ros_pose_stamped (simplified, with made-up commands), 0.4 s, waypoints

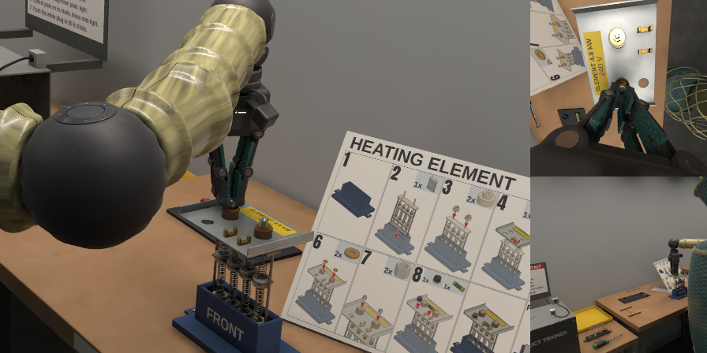R 724 -265 215, 1 1 -100, -98 22 -1, 9. Camera 169 -1254 646, 49 80 -34, 86 -50 9
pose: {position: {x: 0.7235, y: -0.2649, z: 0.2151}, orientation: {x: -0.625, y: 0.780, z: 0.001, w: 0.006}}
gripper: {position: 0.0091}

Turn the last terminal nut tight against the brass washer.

pose: {position: {x: 0.7272, y: -0.2667, z: 0.2147}, orientation: {x: -0.530, y: 0.848, z: 0.001, w: 0.006}}
gripper: {position: 0.0003}
